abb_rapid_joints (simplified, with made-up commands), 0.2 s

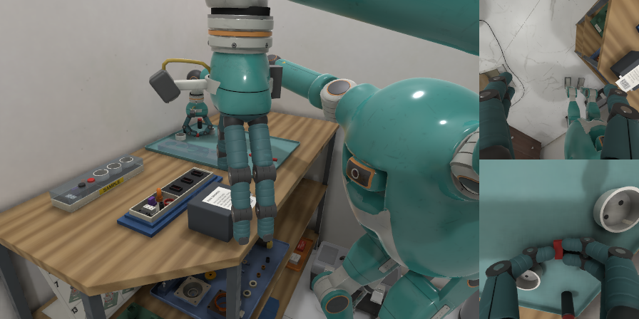R joints 92 99 -82 60 111 -77 -2, 472 -657 7, 0 -1 -100, 96 -29 0, 8, tips 0 -14 130, 12 11 131, -12 12 131. L joints 156 75 -102 83 -59 103 -51, 522 263 288, 0 0 -100, 0 -100 0, 126, tips 0 75 145, 12 -74 147, -12 -74 147. Torso joints 355. Base. Camera 593 555 462, -22 -88 -42, -97 23 3
T_ROB_R: MoveAbsJ [91.8,99.2,-82.1,60.2,110.7,-77.0,-2.0], v10, fine, tool0;
T_ROB_R: g_MoveTo 8.3;
T_ROB_R: Set_thumb [0.0,-13.8,130.3];
T_ROB_R: Set_index [11.5,11.5,131.1];
T_ROB_R: Set_middle [-11.5,11.6,130.9];
T_ROB_L: MoveAbsJ [155.6,74.9,-101.6,83.3,-59.5,103.2,-50.7], v10, fine, tool0;
T_ROB_L: g_MoveTo 126.1;
T_ROB_L: Set_thumb [0.0,75.1,145.4];
T_ROB_L: Set_index [11.5,-74.1,146.5];
T_ROB_L: Set_middle [-11.5,-74.1,146.5];
Set_torso [355.0];
Set_base [0.0,0.0,0.0];

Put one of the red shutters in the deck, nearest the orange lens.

T_ROB_R: MoveAbsJ [91.8,99.2,-82.2,60.2,110.7,-76.9,-2.1], v10, fine, tool0;
T_ROB_R: g_MoveTo 3.0;
T_ROB_R: Set_thumb [0.0,-10.7,127.4];
T_ROB_R: Set_index [11.5,9.8,129.0];
T_ROB_R: Set_middle [-11.5,9.8,128.8];
Set_base [-0.1,0.1,0.0];
